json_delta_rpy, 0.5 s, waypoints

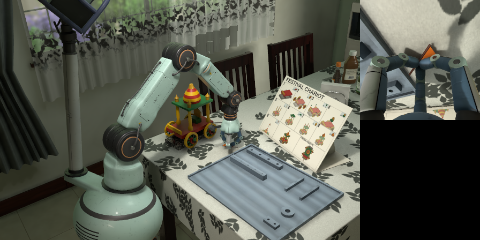R 465 -168 19, -1 0 -100, 95 31 -1, 2, tips 0 -11 134, 6 4 132, -6 5 133. Base. Camera -853 -871 961, 71 53 -47, 57 -82 -6

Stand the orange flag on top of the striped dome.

{"arm": {"position": {"x": 0.9, "y": -0.5, "z": 53.5}, "grip": 0.00, "thumb": {"thumb_x": 0.0, "thumb_y": 4.8, "thumb_z": -3.0}, "index": {"index_x": -2.9, "index_y": -2.8, "index_z": -2.3}, "middle": {"middle_x": 3.6, "middle_y": -2.8, "middle_z": -2.9}}}
